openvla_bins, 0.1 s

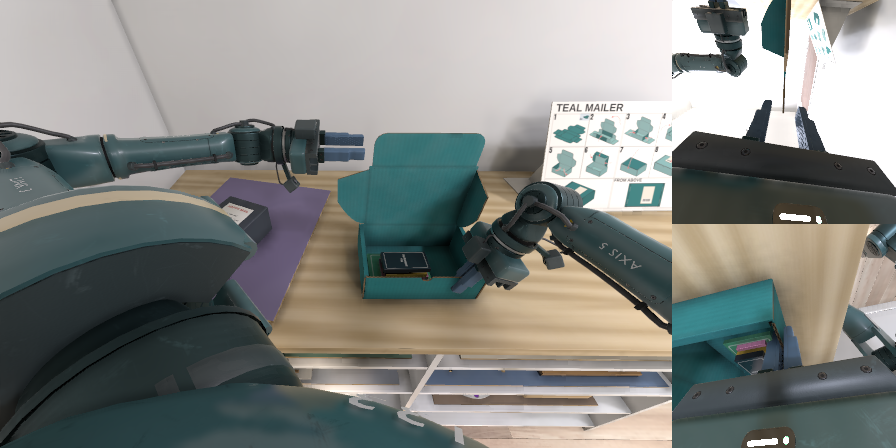R 240 119 507, -33 71 63, 0 66 -75, 3. L 41 -145 486, 100 2 0, 1 -78 63, 34. Base. Head 47 41. Camera 474, 0 -75 -66

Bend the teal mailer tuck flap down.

128 128 128 128 128 128 0 135 128 128 123 128 128 73 128 128 128 128 128
